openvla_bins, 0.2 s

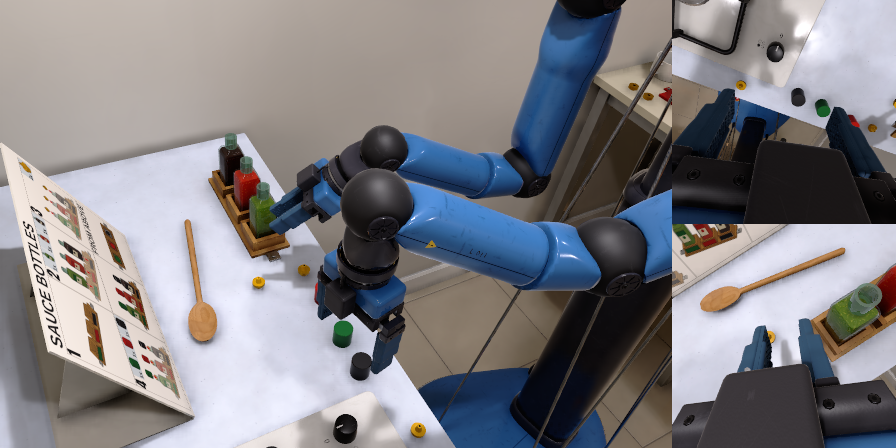R -97 -10 1082, -78 48 40, -6 -69 72, 30. L 23 141 802, -8 72 69, -64 -57 51, 94. Base. Camera 876, 8 -72 -69

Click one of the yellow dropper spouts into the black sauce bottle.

127 157 134 130 104 117 82 128 128 128 128 128 128 255 128 128 128
